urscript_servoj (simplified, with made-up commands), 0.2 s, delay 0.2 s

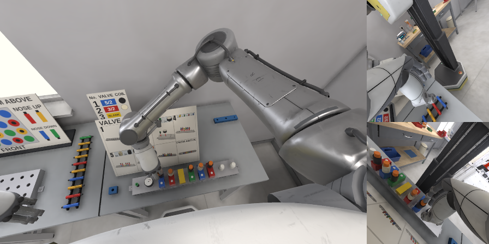R joints 88 12 -104 104 116 -61 -100, 357 63 118, 6 1 -100, -97 -24 -6, 26, tips 15 29 135, 26 71 136, 6 73 135, -11 43 71. L joints 57 111 -97 129 130 -52 -112, 256 464 201, 0 0 -100, 36 93 0, 45, tips 14 -20 134, 26 -81 136, 6 -81 135, -11 -44 71. Torso joints 914. Base. Head -11 54. Camera 125 -10 753, 57 -11 -81, -19 -98 0
right: servoj([1.5305, 0.2064, -1.8202, 1.8147, 2.0194, -1.0729, -1.7485])
right: rq_move(190)
right: set_thumb([0.015, 0.029, 0.135])
right: set_index([0.026, 0.071, 0.136])
right: set_middle([0.006, 0.073, 0.135])
right: set_ring([-0.011, 0.043, 0.071])
left: servoj([0.9991, 1.9343, -1.7005, 2.2472, 2.2627, -0.9010, -1.9513])
left: rq_move(145)
left: set_thumb([0.014, -0.020, 0.134])
left: set_index([0.026, -0.081, 0.136])
left: set_middle([0.006, -0.081, 0.135])
left: set_ring([-0.011, -0.044, 0.071])
set_torso([0.914])
set_base([0.000, 0.000, 0.0000])
set_head([-0.1889, 0.9490])

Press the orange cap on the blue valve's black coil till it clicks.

right: servoj([1.5543, 0.2326, -1.8008, 1.8593, 2.0147, -1.0693, -1.7235])
right: rq_move(177)
right: set_index([0.026, 0.079, 0.137])
right: set_ring([-0.011, 0.044, 0.071])
left: servoj([0.9995, 1.9387, -1.7000, 2.2525, 2.2610, -0.9002, -1.9496])
left: set_thumb([0.013, -0.020, 0.134])
left: set_index([0.026, -0.082, 0.136])
left: set_middle([0.006, -0.082, 0.135])
set_base([0.000, 0.000, -0.0002])
set_head([-0.1875, 0.9484])
